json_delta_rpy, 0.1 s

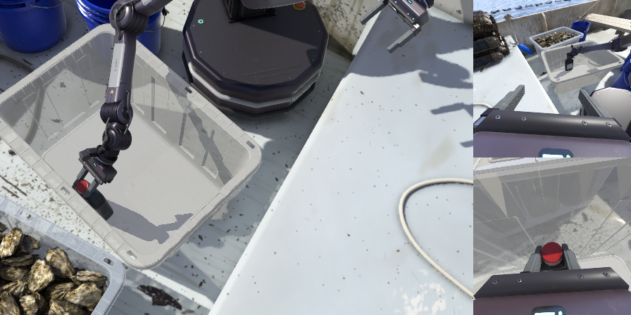R 441 -693 222, 31 -64 -71, -90 -44 1, 39. L 408 153 703, 26 -82 -51, -96 -21 -16, 110. Camera 1191 -571 1857, -40 20 -89, 28 96 9

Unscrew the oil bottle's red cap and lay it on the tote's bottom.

{"right": {"position": {"x": 0.0, "y": 0.1, "z": 0.0}, "rotation": {"roll": 0.4, "pitch": -0.4, "yaw": 4.5}, "grip": 0.26}}
